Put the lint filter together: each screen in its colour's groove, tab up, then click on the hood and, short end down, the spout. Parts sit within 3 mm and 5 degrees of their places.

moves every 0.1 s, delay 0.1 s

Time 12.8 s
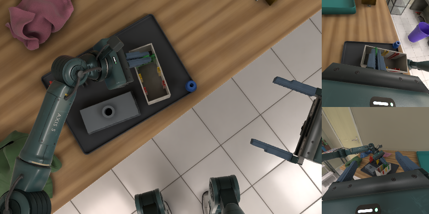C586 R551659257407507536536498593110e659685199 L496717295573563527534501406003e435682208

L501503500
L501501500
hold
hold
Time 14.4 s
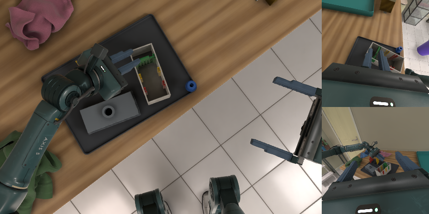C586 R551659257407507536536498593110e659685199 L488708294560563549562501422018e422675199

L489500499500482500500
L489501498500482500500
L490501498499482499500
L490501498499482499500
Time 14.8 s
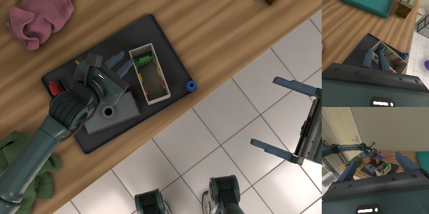C586 R551659257407507536536498593110e659684199 L483708293545563563581501442018e418670195

L489501499500482500500
L489501499500482500500e500501500
L489500498500481500500e501501501
L488500498499481500500
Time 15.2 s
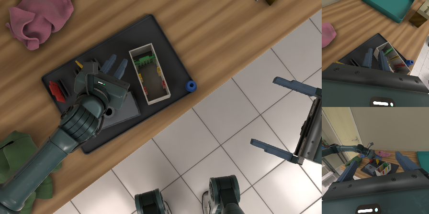C586 R551659257407507536536498593110e659685199 L478709292526563573594500466018e417670193

L488501498499482500500
L488502498500482500500
L489501497500482500500
L489500496500482500500
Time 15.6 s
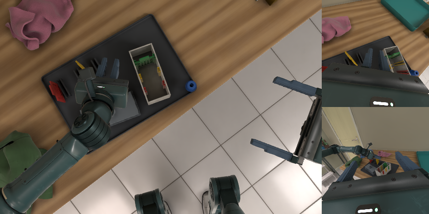C586 R551659257407507536536498593110e659684199 L473709291505564577600500493018e418672194

L489501496500482500500
L489501496500482500500
L488501496500482500500e508501509
L489501496499482500500e508498510
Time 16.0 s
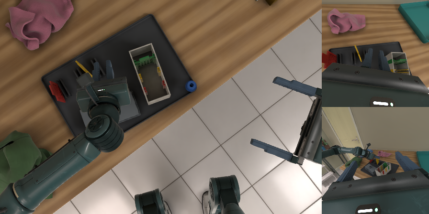C586 R551659257407507536536498593110e659684199 L468710289484564576598499521018e421675197

L488501496499482500500
L489501495499482500500
L489502495500482500500
L489501495500482501500
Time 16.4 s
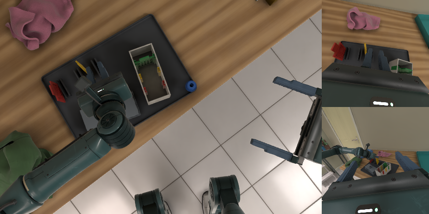C586 R551659257407507536536498593110e659685199 L463710287465564568588499547018e425675201

L490501495499483501500
L493501496499487500500e509499508
L495501497500492500500e505496505
L497500499500496500500e502495503
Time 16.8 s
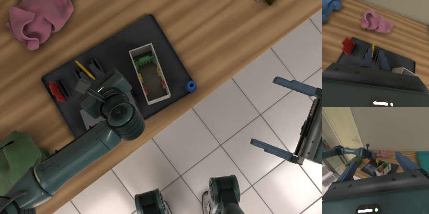C586 R551659257407507536536498593110e659684199 L459711285449565557574500567018e429675205

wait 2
L500500500500500500500
hold
L499503502
L497506504500499500500
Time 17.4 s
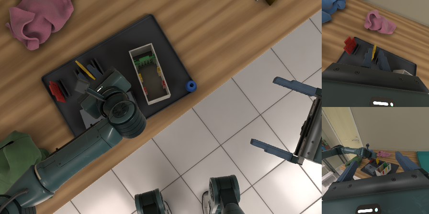C586 R551659257407507536536498593110e659685199 L458711285447564555572500570018e430674206

L493511506
L491515509
L490515510
L492513509
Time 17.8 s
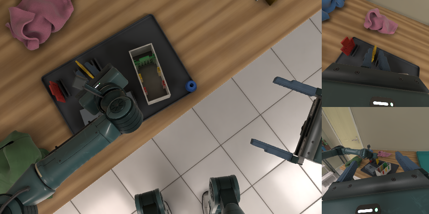C586 R551659257407507536536498593110e659685199 L456715288446565554571500571018e430676206

L494510506
L496506503
L499502501501500500500
hold
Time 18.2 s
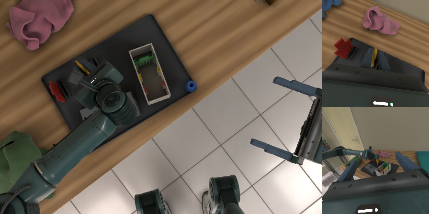C586 R551659257407507536536498593110e659685199 L453719291446565554571500570018e430678206

L500500500
L500500500500500500482
hold
L500500501
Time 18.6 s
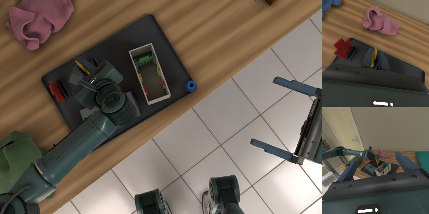C586 R551659257407507536536498593110e659685199 L453720291446564555571499571013e430678206

hold
hold
hold
hold
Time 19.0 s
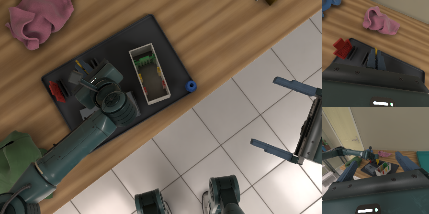C586 R551659257407507536536498593110e659685199 L453720291446564555571499571003e431678206

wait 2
L500495500
L500488500
L500477500
L500468500500501500500
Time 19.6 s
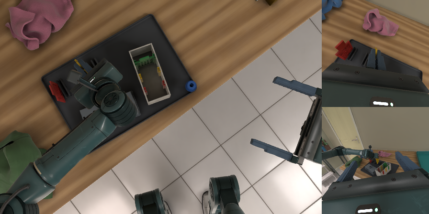C586 R551659257407507536536498593110e659685199 L453716291446564555571499570003e430677206

L503464500500506501500
L507464501500511501500
L511473501500515500500
L513482501500517500500
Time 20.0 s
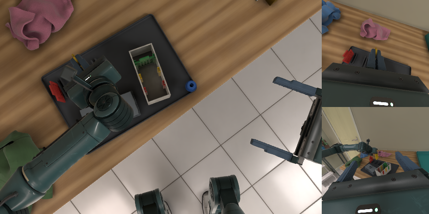C586 R551659257407507536536498593110e659685199 L455701291453564561579500561003e428671205

L513491501500518500500
L513495501500518500500
L513497500500518500500
L514499499500519499500e489497488
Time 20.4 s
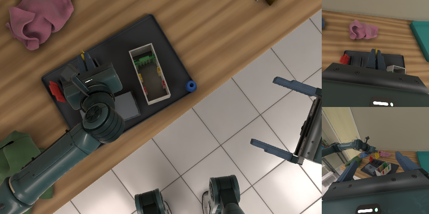C586 R551659257407507536536498593110e659685199 L461697291471564571593500538003e423668201

L513500499501519499500e489498487
L513500499501518500500e491499489
L514501499500518500500e492500490
L514500499500519500500e493500491
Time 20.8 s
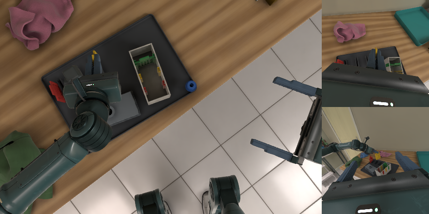C586 R551659257407507536536498593110e659684198 L467697291492563577599500510003e418667196

L513499498500518500500e493499491
L514499498500518500500e495496494
L514500498500518500500
L514501498500518500500
